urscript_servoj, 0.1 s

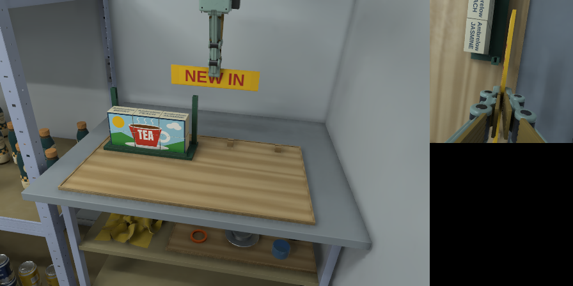R joints 9 52 53 0 74 80, 1024 -168 271, 1 -1 -100, 100 0 1, 4. Torso joints 151. Camera 116 -294 520, 87 11 -48, 15 -99 5
servoj([0.1652, 0.9106, 0.9329, -0.0077, 1.2902, 1.4047])
rq_move(250)
set_torso([0.151])

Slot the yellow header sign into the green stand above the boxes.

servoj([0.1151, 0.8850, 0.9855, 0.0005, 1.2701, 1.4522])
rq_move(255)
